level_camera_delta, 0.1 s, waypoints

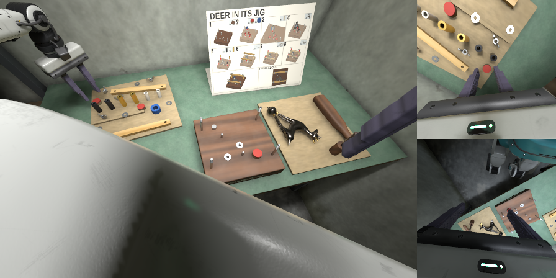R 274 216 84, 0 100 0, -91 0 42, 128. L -465 465 487, 1 100 -1, -51 0 -86, 44. Base. Head 25 59. Camera 536, 0 86 51, 100 0 0

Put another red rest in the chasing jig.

R500499500 L498512502501501501500 B500500500
